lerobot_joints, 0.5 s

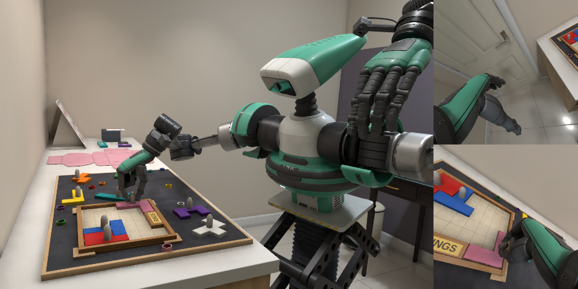R joints 66 58 -43 123 45 -101 70, 526 -245 49, -2 3 -100, 91 -42 -3, 3, tips 15 33 124, 16 58 125, 7 45 63, -10 42 56, -22 42 51. L joints 108 81 -39 116 94 -109 33, 402 348 308, 0 0 -100, -100 0 0, 96, tips 15 12 123, 21 -106 124, 4 -106 125, -13 -107 122, -28 -104 102. Torso joints 157. Base. Camera 902 573 348, -63 -76 -16, -77 63 4
{"right_j1.pos": 65.6, "right_j2.pos": 57.6, "right_j3.pos": -43.1, "right_j4.pos": 122.7, "right_j5.pos": 44.8, "right_j6.pos": -100.5, "right_j7.pos": 70.2, "right_grip.pos": 4, "right_thumb_x.pos": 15.1, "right_thumb_y.pos": 33.1, "right_thumb_z.pos": 124.4, "right_index_x.pos": 16.1, "right_index_y.pos": 58.2, "right_index_z.pos": 125.1, "right_middle_x.pos": 6.5, "right_middle_y.pos": 44.9, "right_middle_z.pos": 63.1, "right_ring_x.pos": -9.8, "right_ring_y.pos": 42.5, "right_ring_z.pos": 56.0, "right_little_x.pos": -21.9, "right_little_y.pos": 41.7, "right_little_z.pos": 51.3, "left_j1.pos": 107.6, "left_j2.pos": 81.1, "left_j3.pos": -38.6, "left_j4.pos": 115.6, "left_j5.pos": 93.6, "left_j6.pos": -108.6, "left_j7.pos": 33.0, "left_grip.pos": 100, "left_thumb_x.pos": 15.1, "left_thumb_y.pos": 12.0, "left_thumb_z.pos": 123.1, "left_index_x.pos": 21.1, "left_index_y.pos": -105.7, "left_index_z.pos": 124.2, "left_middle_x.pos": 4.0, "left_middle_y.pos": -106.2, "left_middle_z.pos": 125.3, "left_ring_x.pos": -12.5, "left_ring_y.pos": -106.9, "left_ring_z.pos": 121.6, "left_little_x.pos": -28.1, "left_little_y.pos": -104.4, "left_little_z.pos": 102.2, "t1.pos": 156.7, "forward.pos": 0.0, "left.pos": 0.0, "turn_left.pos": 0.0}

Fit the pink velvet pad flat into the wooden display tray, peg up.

{"right_j1.pos": 66.0, "right_j2.pos": 57.4, "right_j3.pos": -42.9, "right_j4.pos": 122.6, "right_j5.pos": 45.1, "right_j6.pos": -101.0, "right_j7.pos": 70.0, "right_grip.pos": 9, "right_thumb_x.pos": 15.0, "right_thumb_y.pos": 30.3, "right_thumb_z.pos": 124.3, "right_index_x.pos": 14.6, "right_index_y.pos": 62.0, "right_index_z.pos": 125.6, "right_middle_x.pos": 6.5, "right_middle_y.pos": 44.4, "right_middle_z.pos": 63.3, "right_ring_x.pos": -9.8, "right_ring_y.pos": 42.7, "right_ring_z.pos": 55.7, "right_little_x.pos": -21.6, "right_little_y.pos": 41.8, "right_little_z.pos": 51.3, "left_j1.pos": 107.6, "left_j2.pos": 81.1, "left_j3.pos": -38.6, "left_j4.pos": 115.6, "left_j5.pos": 93.7, "left_j6.pos": -108.6, "left_j7.pos": 33.0, "left_grip.pos": 100, "left_thumb_x.pos": 15.1, "left_thumb_y.pos": 12.0, "left_thumb_z.pos": 123.1, "left_index_x.pos": 21.1, "left_index_y.pos": -105.7, "left_index_z.pos": 124.2, "left_middle_x.pos": 4.0, "left_middle_y.pos": -106.2, "left_middle_z.pos": 125.3, "left_ring_x.pos": -12.5, "left_ring_y.pos": -106.9, "left_ring_z.pos": 121.6, "left_little_x.pos": -28.1, "left_little_y.pos": -104.4, "left_little_z.pos": 102.2, "t1.pos": 156.7, "forward.pos": -0.1, "left.pos": 0.0, "turn_left.pos": 0.0}
